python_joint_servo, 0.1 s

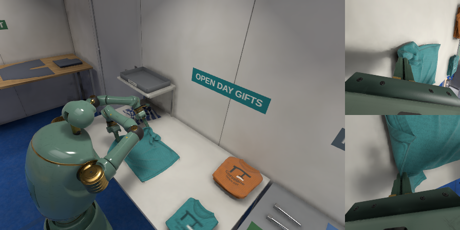R joints 118 -16 -90 84 -130 130 53, 413 108 71, 8 -26 -96, -1 -97 26, 3. L joints 108 38 -87 83 128 -72 -132, 658 112 76, 17 -57 -80, -26 -81 52, 2. Torso joints 153. Base. Camera -7 -887 997, 56 61 -56, 76 -65 5
right.servo_j([2.056, -0.281, -1.574, 1.474, -2.262, 2.276, 0.924])
right.gripper.move(0.003)
left.servo_j([1.891, 0.665, -1.522, 1.445, 2.240, -1.253, -2.300])
left.gripper.move(0.002)
torso.move(0.153)
base.move(0.000, 0.000, 0.000)

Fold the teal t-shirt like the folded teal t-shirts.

right.servo_j([2.054, -0.288, -1.577, 1.467, -2.263, 2.274, 0.924])
right.gripper.move(0.000)
left.servo_j([1.889, 0.669, -1.522, 1.446, 2.237, -1.250, -2.299])
left.gripper.move(0.004)
